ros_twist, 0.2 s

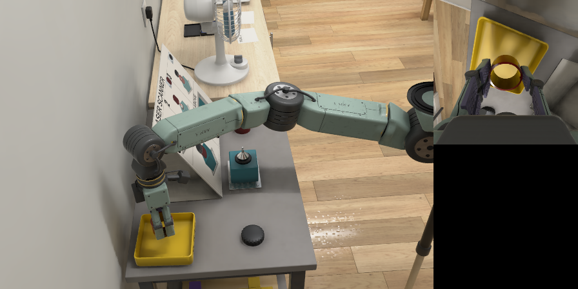R 824 307 81, 0 0 -100, 56 -83 0, 52. Base. Camera 438 976 954, 24 -72 -65, -96 -26 -7

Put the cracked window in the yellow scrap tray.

twist: {linear: {x: 0.002, y: 0.001, z: -0.030}, angular: {x: 0.00, y: 0.00, z: 0.00}}
gripper: {position: 0.048}
cmd_vel: {linear: {x: 0.000, y: 0.000}, angular: {z: 0.00}}
